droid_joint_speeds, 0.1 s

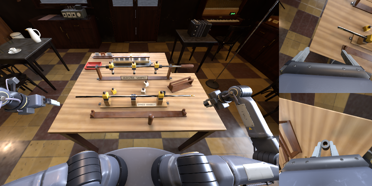R joints 86 75 107 93 90 -90 76, 450 -483 76, 31 12 -94, -89 -32 -34, 27. L joints 115 53 130 108 109 -89 23, 326 487 236, 40 12 -91, 29 -96 0, 110. Torso joints 486. Base. Head 0 50. Camera 48 0 676, 64 0 -77, 0 -100 0

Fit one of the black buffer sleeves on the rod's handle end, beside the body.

[-0.47, 0.13, 0.09, -0.99, 0.74, -0.24, 0.10, 0.85, 0.00, 0.00, 0.00, 0.00, 0.00, 0.00, 0.00, 0.00, 0.000, 0.000, 0.000, 0.00, 0.00, 0.00]
